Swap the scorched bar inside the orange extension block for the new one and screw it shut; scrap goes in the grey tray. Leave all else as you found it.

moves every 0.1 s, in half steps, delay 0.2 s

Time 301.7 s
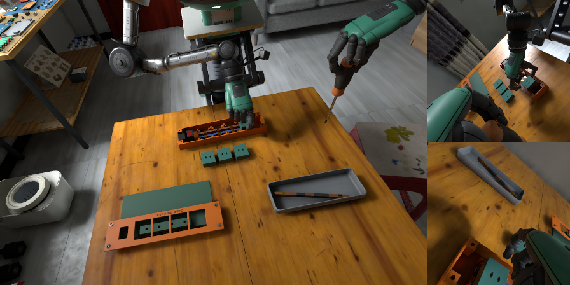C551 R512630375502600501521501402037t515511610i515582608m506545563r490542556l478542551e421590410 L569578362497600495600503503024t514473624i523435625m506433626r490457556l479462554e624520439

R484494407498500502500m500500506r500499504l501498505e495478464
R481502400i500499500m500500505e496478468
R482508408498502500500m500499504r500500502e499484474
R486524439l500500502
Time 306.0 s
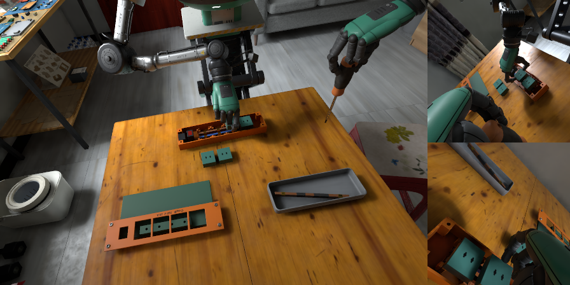C551 R501632374493600499521501402025t516519607i517573608m506545562r490542556l478542551e413587411 L569579362497600495600503503024t514473624i523435625m506433626r490457556l479462554e624520439

hold
R500504498
R499508496
R500508498
R500506500
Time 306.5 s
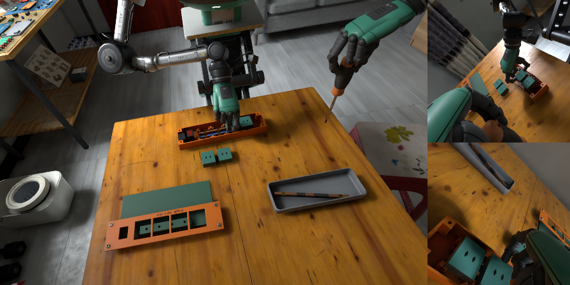C551 R501633374493600500521501402025t516519607i517573608m506545562r490543556l478542551e413587411 L569579362497600495600503503024t514473624i523435625m506433626r490457556l479462554e624520439

R502504502
hold
R504500501
hold
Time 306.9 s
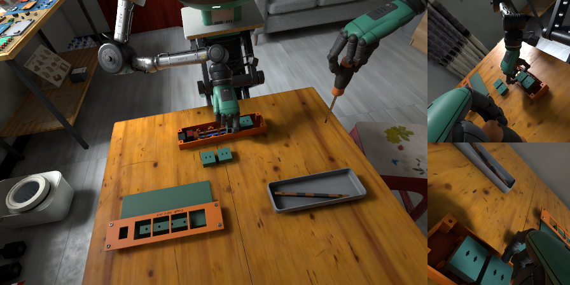C551 R501634374493600499521501402025t516519607i517573608m506545562r490543556l478542551e414587411 L569579362497600495600503503024t514473624i523435625m506433626r490457556l479462554e624520439

R502502502501500496500
R498504500503500492500
R498504500503500490500
R498504500503500490500
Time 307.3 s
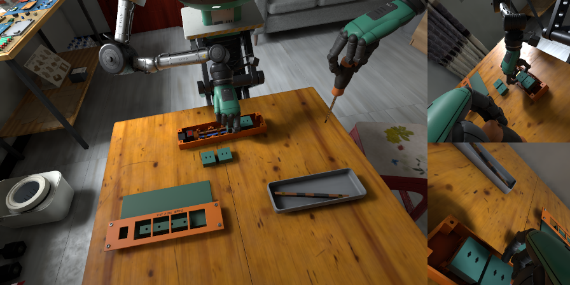C551 R501634374496600500521501402025t516520607i516573608m506545562r490543556l478542551e413587412 L569578362497600495600503503024t514473624i523435625m506433626r490457556l479462554e624520439

hold
R500502500
hold
hold
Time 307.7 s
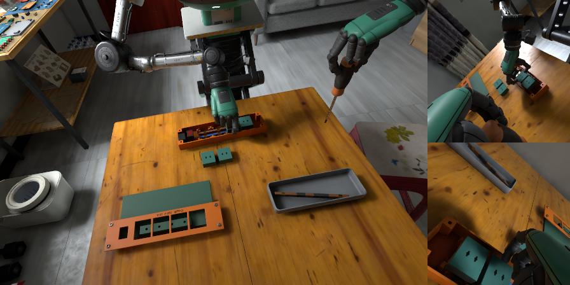C551 R501634374500600502521502402025t516519607i516573608m506545562r490543556l478542551e410586413 L569578362497600495600503503024t514473624i523435625m506433626r490457556l479462554e624520439

Rt500504499i501496499
Rt500501500i500499500
Rt499499500i500501500
Rt499498500i500502500
Rt499497501i500502500
Rt500497502i500503500
Rt500496503i499504500
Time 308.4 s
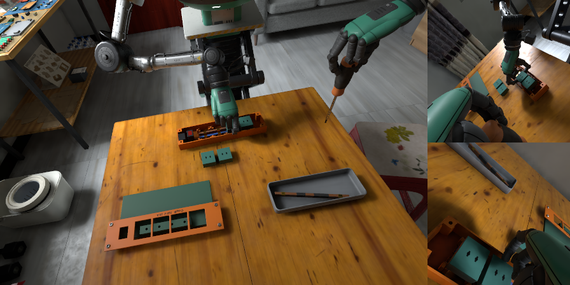C551 R501634374500600502521502402028t515517607i516575608m506545562r490543556l478542551e410587413 L569579362497600495600503503024t514473624i523435625m506433626r490457556l479462554e624520439

Rt500496503i499505500
Rt500495503
Rt500495502
R498494502
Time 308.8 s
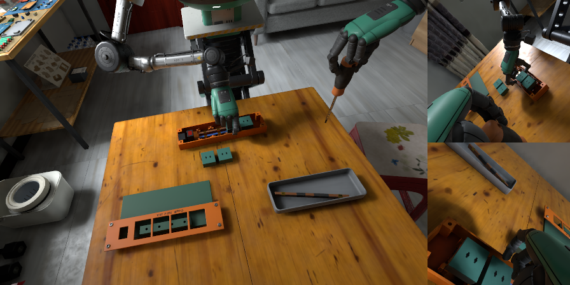C551 R501634374500600502521502402031t515516610i516580607m506545562r490543556l478542551e411586412 L569579362497600495600503503024t514473624i523435625m506433626r490457556l479462554e624520439

R499478504t500495501i500499500
R497466490
R491464465498502498500t501501498i500500501m500499504r500500503l501498502e493486479
R484474438t501503498m500498507r500499503l500499502e492480473
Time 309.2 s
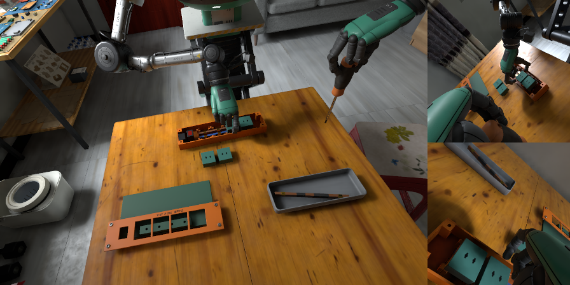C551 R501630374500600502521502402036t515511611i516579607m506545562r490543556l478542551e410586412 L569579362497600495600503503024t514473624i523435625m506433626r490457556l479462554e624520439

R479488416498500500500t500503498i500500501m500498507r500498507l500499504e492478471
R477500404498500500500m500500506r500500504l500499503e496480472
R477506402m500500505r500500503l501498504e499482474
R480516424498502500500r500500502l501499503
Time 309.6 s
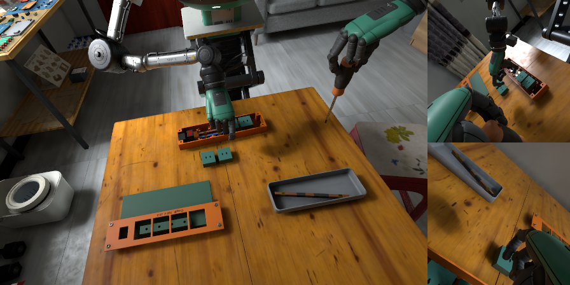C551 R497628358500600501521501402032t516514608i516579609m506543571r490541562l478540555e409582406 L569578362497600495600503503024t514473624i523435625m506433626r490457556l479462554e624520439

R488532455m500500502r500500502l501499504
R496534484r500500502l500500502
R498520498
Rr500499501
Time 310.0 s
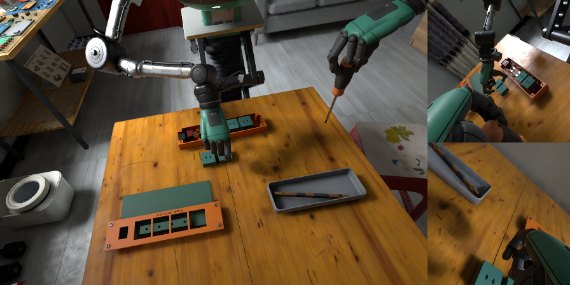C551 R495633347500600500520500402031t516515608i516579609m506543574r490541564l479539559e410581404 L569579362497600495600503503024t514473624i523435625m506433626r490457556l479462554e624520439

Rr500499501
Rl501500501
R500506500
R500514500
R498520500
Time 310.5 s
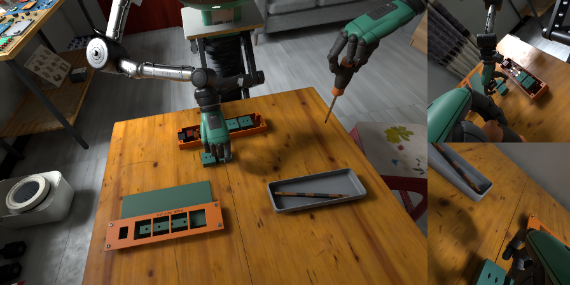C551 R495634347500600500520500402031t516515608i516579609m506543574r490540566l479539560e410582405 L569579362497600495600503503024t514473624i523435625m506433626r490457556l479462554e624520439

R498522500500498500500
R498518500
hold
hold
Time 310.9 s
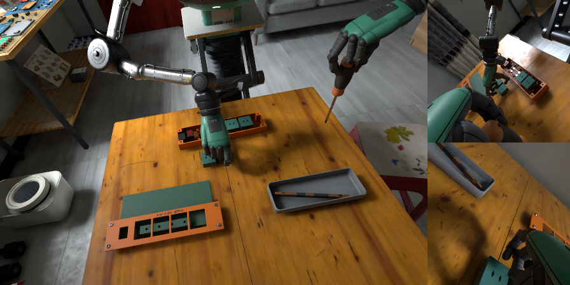C551 R494638347500600500521500402031t516515608i516579609m506543574r490540566l479539560e410582405 L569579362497600495600503503024t514473624i523435625m506433626r490457556l479462554e624520439

hold
Rt501505498i501495499
R498500500
hold
Rt500503500i500499500
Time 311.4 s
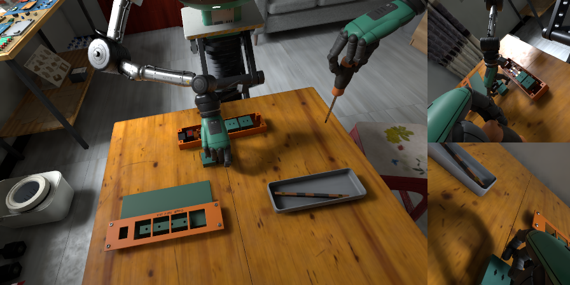C551 R494638347500600500521500402026t516518607i516576608m506543574r490540566l479539560e410582406 L569579362497600495600503503024t514473624i523435625m506433626r490457556l479462554e624520439

Rt500502499i500497499m500500499l500500499
Rt500505499i501494498m500500497r500500497l500500497
Rt500507498i501491497
Rm500500497r500500497l501500497
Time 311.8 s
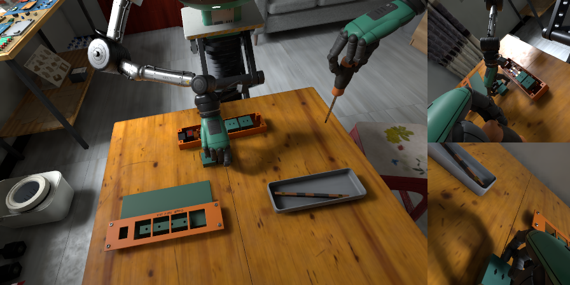C551 R494639347500600500521500402024t516519606i516574607m506543573r490540565l479539559e410582406 L569579362497600495600503503024t514473624i523435625m506433626r490457556l479462554e624520439

R500488502t501508498m500500497r500500497l501501497
R500470502m500500497
R500454502m500500497r500500497l500500498
R499446504m500500497r500501497l500500498
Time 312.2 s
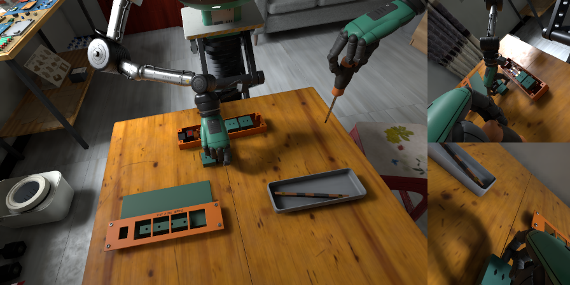C551 R494636347500600500521500402024t516520606i516574607m506543569r490540561l479540555e410582405 L569579362497600495600503503024t514473624i523435625m506433626r490457556l479462554e624520439

R495452525500500502500e487488496
R491468556501500506500m500500497r500501498l500501498e481492509
R487486582499500508500e479498521
R484494595499500508500e478502529
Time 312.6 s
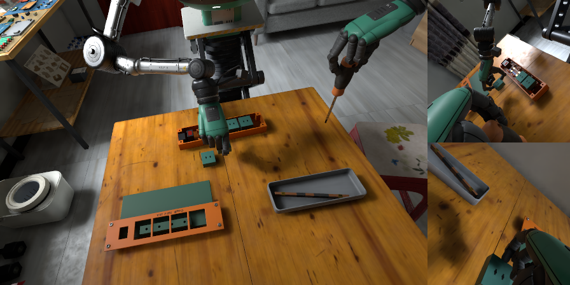C551 R493627355498600500521500402024t517520606i516574607m506544565r490541558l479540552e407580405 L569579362497600495600503503024t514473624i523435625m506433626r490457556l479462554e624520439

R485502587501498508500m500501498r499501499l500501499
R489510568501498506500
R493522541501500506500
R499530520m500501500r500501499
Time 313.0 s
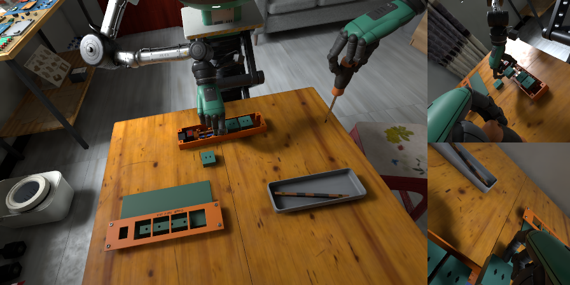C551 R490627369494600499521500402024t517520606i516574607m506544563r490542557l478541551e403580411 L569578362497600495600503503024t514473624i523435625m506433626r490457556l479462554e624520439

R499528506
hold
hold
hold
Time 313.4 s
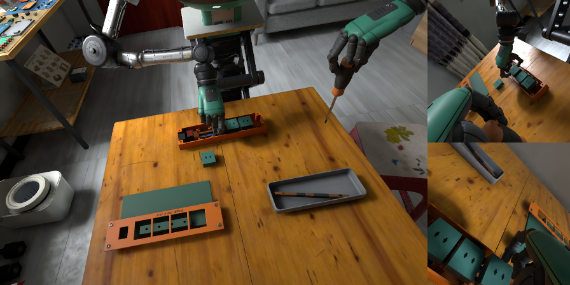C551 R490632372492600499521501402025t517520606i516574607m506545563r490542556l478542551e403582413 L569579362497600495600503503024t514473624i523435625m506433626r490457556l479462554e624520439

R500504498
R498510498500500502500
R498512500
hold
R502504502
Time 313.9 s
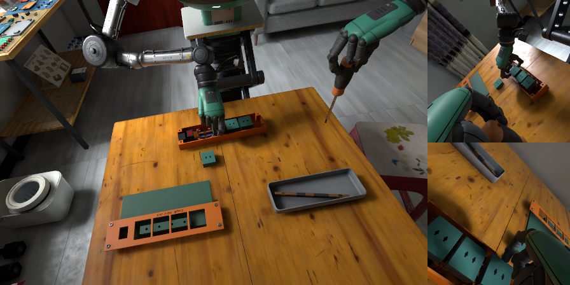C551 R489633372491600500521501402025t517520606i516574607m506545563r490542556l478542551e403582413 L569579362497600495600503503024t514473624i523435625m506433626r490457556l479462554e624520439

hold
R502500502
R502500500
R502502500501500496500
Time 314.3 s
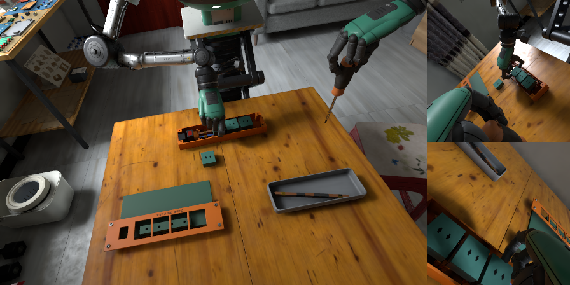C551 R490634372491600500521501402025t517520606i516574607m506545563r490542556l478542551e404582413 L569579362497600495600503503024t514473624i523435625m506433626r490457556l479462554e624520439

R500502500501500492500
R498504500503500490500
R498504500503500490500
hold
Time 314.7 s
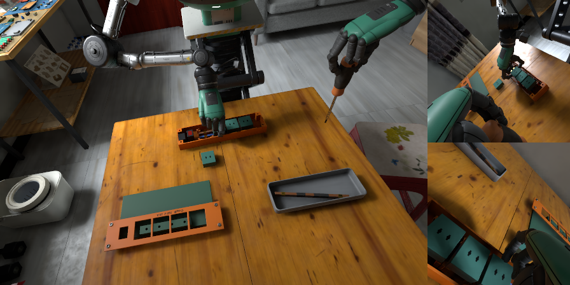C551 R490634372495600500521501402025t516520606i516574607m506545563r490542556l478542551e402581414 L569578362497600495600503503024t514473624i523435625m506433626r490457556l479462554e624520439

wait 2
Rt500504499i501496499
Rt501500500i500499500
R500502500t499499500i500501500
Rt498498500i500502500
Rt498498501i500502500
Rt500497502i499503500
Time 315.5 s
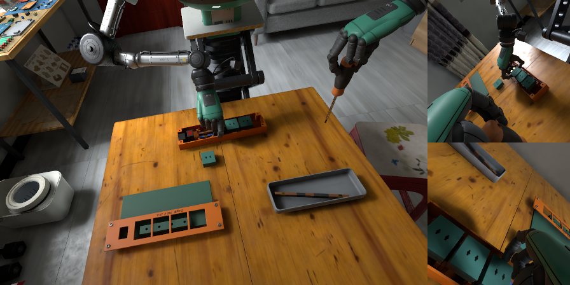C551 R490635372499600501521502402027t515518606i516575607m506545563r490542556l478542551e401581414 L569578362497600495600503503024t514473624i523435625m506433626r490457556l479462554e624520439

Rt501496503i500504501
Rt501495503i499504502
hold
Rt501494503i499505502
Rt501493502i499506501
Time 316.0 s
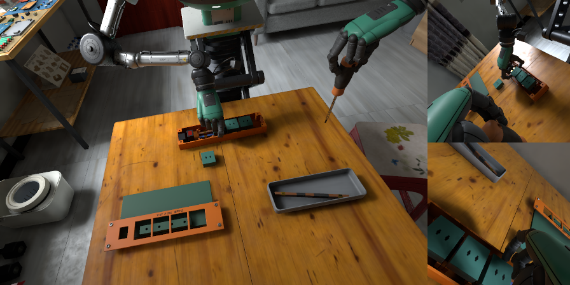C551 R490634372498600502521502402027t515518608i516575608m506545563r490542556l478542551e401581414 L569579362497600495600503503024t514473624i523435625m506433626r490457556l479462554e624520439

hold
Rt501492502i499507501
Rt501492502i499508500
Rt501491502
Rt501490502i498509500
R498494500498500498500i498510501
R500476500500502498500t501489502
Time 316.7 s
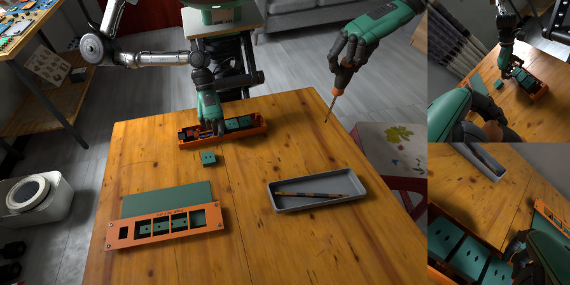C551 R490634372498600502521502402028t515517608i516575607m506545563r490542556l478542551e401581414 L569578362497600495600503503024t514473624i523435625m506433626r490457556l479462554e624520439

R496464488499502496500e492488487
R492462467t500502499i500497501m500499504r500498502l500499502e491482481
R482474440t499506498i500495500m500499506r500498506l501497503e491478477
R477486414498500500500t499506498m500500506l501498505e495478476
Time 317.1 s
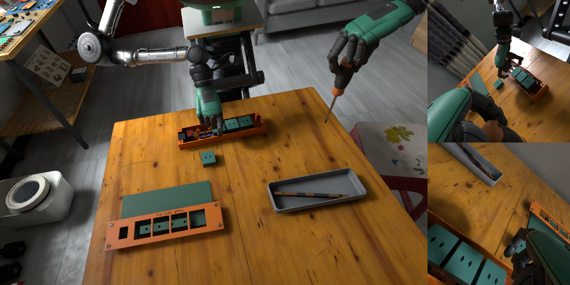C551 R489628368500600502521502402039t516510610i515583609m506544565r490541557l478541552e399579412 L569578362497600495600503503024t514473624i523435625m506433626r490457556l479462554e624520439

R473498403496502501500i500498500m500500506e497480476
R473504401m500499505r500500502l500500502e501484476
R477516420m500499504r500500502l500500502
R486534455r500500502
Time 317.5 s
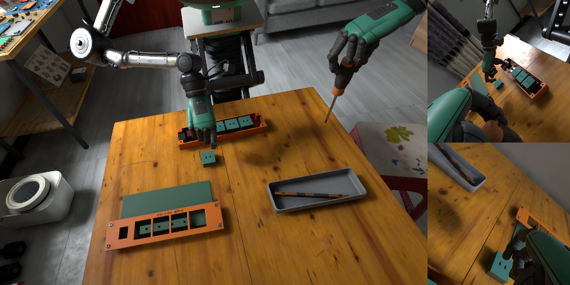C551 R484628351500600501520501402033t515514608i515580609m506544572r490540562l479539556e399575407 L569578362497600495600503503024t514473624i523435625m506433626r490457556l479462554e624520439

R494536483r500500502l500500502
R498522498r500500502
Rr500500502l501500502
hold
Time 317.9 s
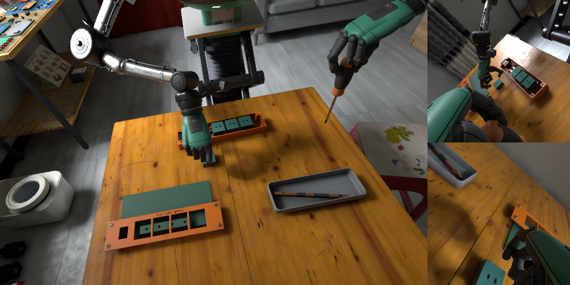C551 R482634345500600501520501402032t515514608i515580609m506543574r490540565l478539558e400575406 L569578362497600495600503503024t514473624i523435625m506433626r490457556l479462554e624520439

hold
R500510500
R498518500
R498524500
R498522500
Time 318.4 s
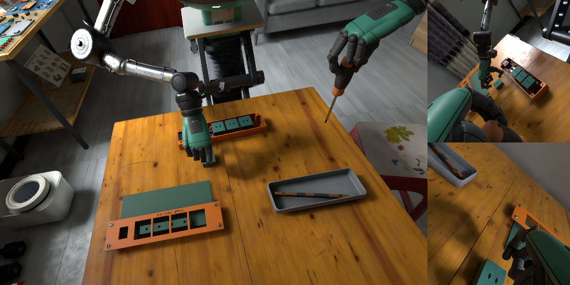C551 R482635345500600500520500402032t515514608i515580609m506543574r490540566l479539560e401576407 L569578362497600495600503503024t514473624i523435625m506433626r490457556l479462554e624520439

R498514500498500500500
hold
hold
hold
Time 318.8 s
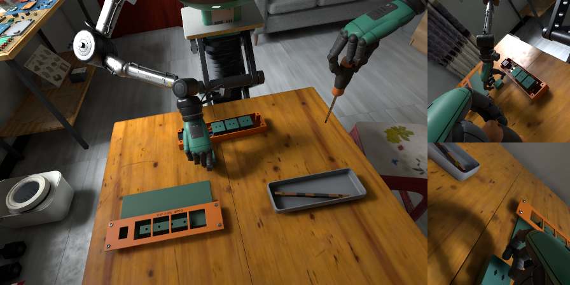C551 R482639345500600500520500402032t515514608i515580609m506543574r490540566l479539560e401577408 L569579362497600495600503503024t514473624i523435625m506433626r490457556l479462554e624520439

Rt501505498i501495498
hold
Rt501504499i501496499
Rt501505499i501495500
Rt500502500i500498500
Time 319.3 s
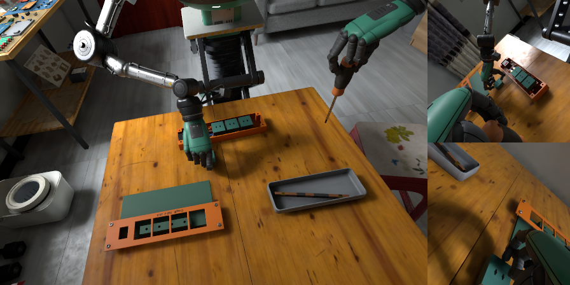C551 R482639345500600500520500402026t516518607i516575607m506543574r490540566l479539560e401577408 L569579362497600495600503503024t514473624i523435625m506433626r490457556l479462554e624520439

Rt500504499i500496499m500500498r500500498l500500498
Rt500507498i501493497m500500497r500500497
Rm500500497r500500497l501500497
R500488500t500508498i501492498m500500497r500500497
R500470500m500500497r500500497l501501497
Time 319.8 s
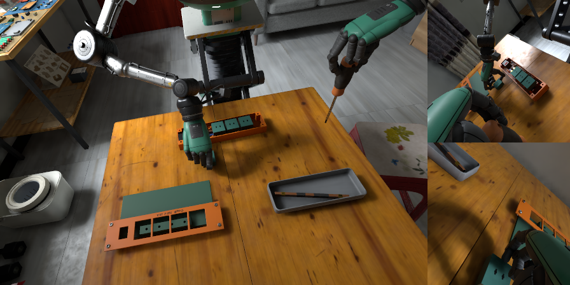C551 R482639345500600500520500402024t516520606i517574607m506543571r490540564l479539557e401577408 L569579362497600495600503503024t514473624i523435625m506433626r490457556l479462554e624520439

R500454502m500500497r500500497
R501444506t501508498m500500497r500500497l500500498
R499450524500500502500m500500497r500501497l500500498
R493468555501500506500e479486509
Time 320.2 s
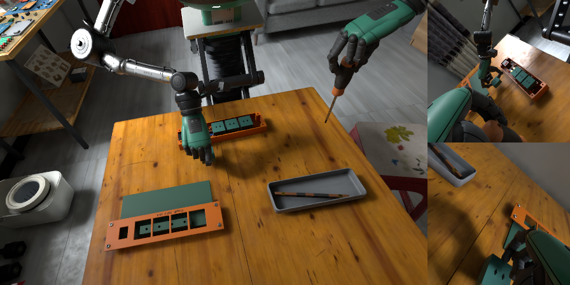C551 R482629345500600499520499402024t516520606i516574607m506544567r490540560l479540554e399575407 L569579362497600495600503503024t514473624i523435625m506433626r490457556l479462554e624520439

R489486584501498508500m500500497r500501498l500501498
R488494594501498508500
R489502588501498508500
R491512570501500506500m500501499r499501499l500501499
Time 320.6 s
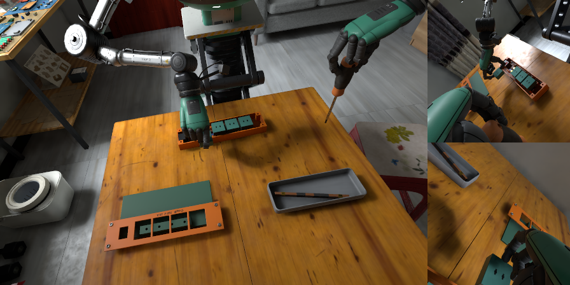C551 R480626359496600500521500402024t516520606i516574607m506544564r490541557l479540552e395573411 L569579362497600495600503503024t514473624i523435625m506433626r490457556l479462554e624520439

R494522543
R497530521502500502500
R499526506
R500514500
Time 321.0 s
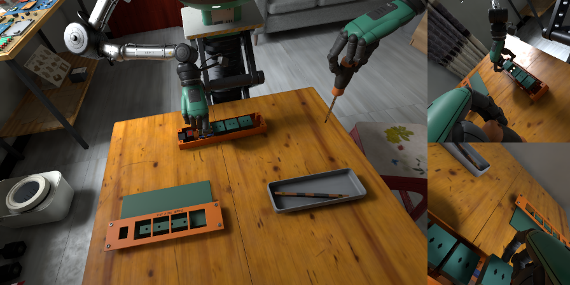C551 R478630369493600500521501402024t516520606i516574607m506545563r490542557l478541551e393573415 L569579362497600495600503503024t514473624i523435625m506433626r490457556l479462554e624520439

hold
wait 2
R500504502496500499500
R500510502494500499500
R498510502494500499500
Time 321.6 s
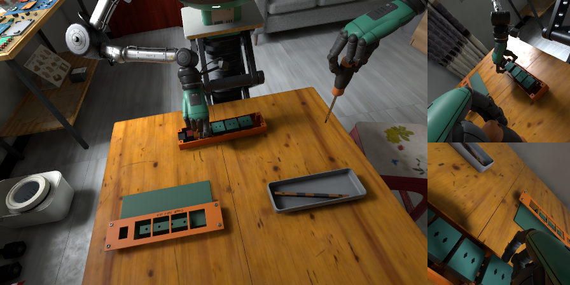C551 R478632369493600499521501402024t516520606i516574607m506545563r490542557l478541551e393574416 L569578362497600495600503503024t514473624i523435625m506433626r490457556l479462554e624520439

R500506500
hold
R502502500
R504500501
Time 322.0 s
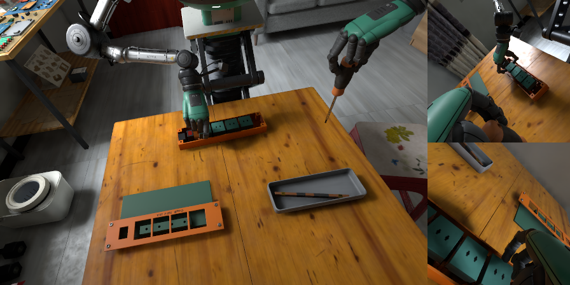C551 R478634370494600497521498402024t516520606i516574607m506545563r490542557l478541551e393574417 L569578362497600495600503503024t514473624i523435625m506433626r490457556l479462554e624520439

R504500501
R502502502501500496500
R498504500503500492500
R498504500503500490500
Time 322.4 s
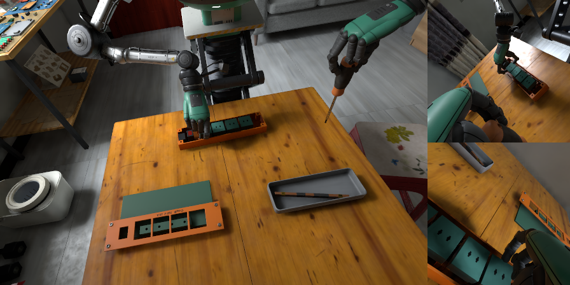C551 R479634370495600497521498402024t516520606i516574607m506545563r490542557l478541551e393575417 L569578362497600495600503503024t514473624i523435625m506433626r490457556l479462554e624520439

R498504500503500490500
hold
hold
hold
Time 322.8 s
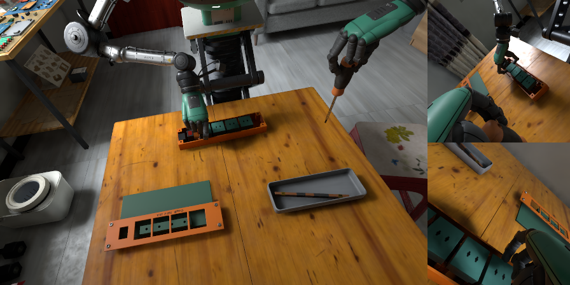C551 R479635370501600499521499402024t516520606i516574607m506545563r490542557l478541551e391572418 L569578362497600495600503503024t514473624i523435625m506433626r490457556l479462554e624520439

Rt501504499i501496499
Rt500501500i500499500
Rt499499500i500501500
Rt498498501i500501500
Rt499497501i500502500
Rt500497502i499502500
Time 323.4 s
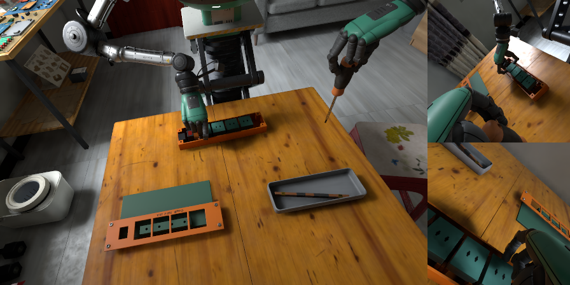C551 R479635370501600499521499402026t515519606i516576608m506545563r490542557l478541551e391573418 L569578362497600495600503503024t514473624i523435625m506433626r490457556l479462554e624520439

R498502500t501496503i500503501
Rt501495503i500502501
hold
Rt501495502
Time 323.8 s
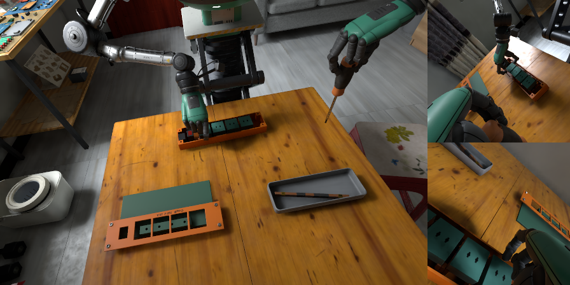C551 R479634369501600499521499402029t515518608i516579608m506545563r490542557l478541551e391572418 L569578362497600495600503503024t514473624i523435625m506433626r490457556l479462554e624520439

R498496502t501495502e495492495
R498484502t501494502
R498470502502500500500
R500462500t500500499m500499503r500500502l500499501
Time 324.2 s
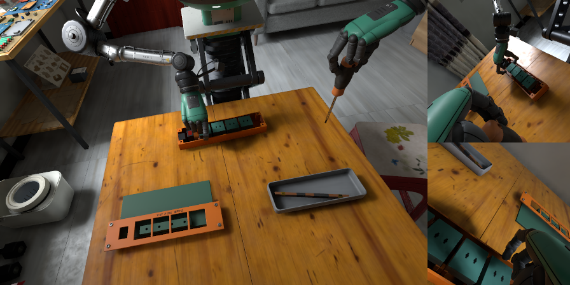C551 R479633370501600499521499402033t516513610i516579609m506545563r490542557l478541551e390571417 L569579362497600495600503503024t514473624i523435625m506433626r490457556l479462554e624520439

R498460500502500500500t500502498m500500506r500499504l501497503
R500462500504500499500m500500506r500499503l501498505
R500470498t500501499m500500506r500499506l500499503
R500484500m500499505l500500502
